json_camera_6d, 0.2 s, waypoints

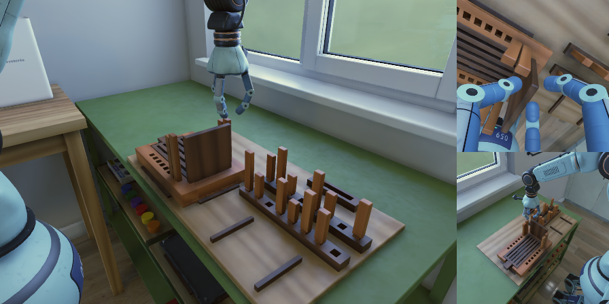R 1 -104 729, 2 89 45, 57 36 -74, 31, tips 0 -24 147, 21 11 146, -21 11 146. Base. Camera 466, -2 -88 -47
{"arm": {"position": [0.001, -0.104, 0.729], "rotation": [0.818, -0.278, 0.504, 0.575, 0.357, -0.736], "gripper": 0.031, "thumb": [0.000, -0.024, 0.147], "index": [0.021, 0.011, 0.146], "middle": [-0.021, 0.011, 0.146]}, "base": [0.000, 0.000, 0.000]}

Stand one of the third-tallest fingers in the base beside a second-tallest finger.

{"arm": {"position": [0.042, -0.045, 0.681], "rotation": [0.823, -0.264, 0.503, 0.567, 0.342, -0.749], "gripper": 0.031, "thumb": [0.000, -0.023, 0.146], "index": [0.022, 0.011, 0.146], "middle": [-0.021, 0.012, 0.146]}, "base": [0.001, 0.000, 0.000]}
